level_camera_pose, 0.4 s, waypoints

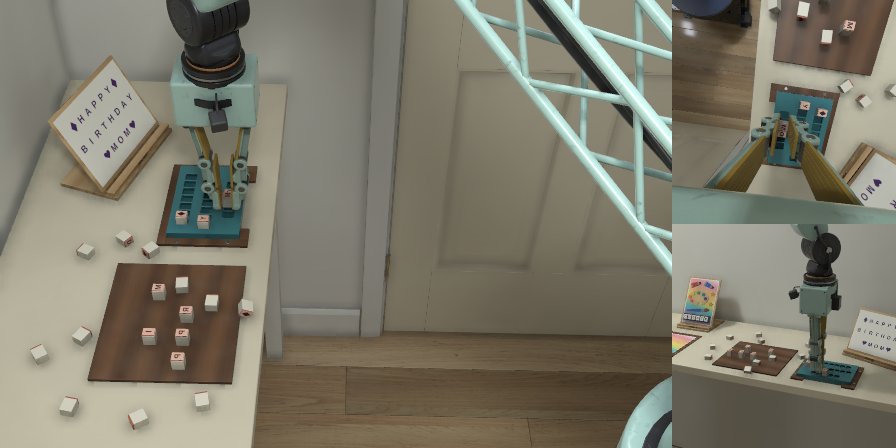R -165 981 1072, 0 100 0, -100 0 1, 17. Base. Camera 1035, 1 70 71, 100 -1 0
R459745518500600500400500501017 B500500500

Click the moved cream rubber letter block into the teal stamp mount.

R459747518500600500400500502010
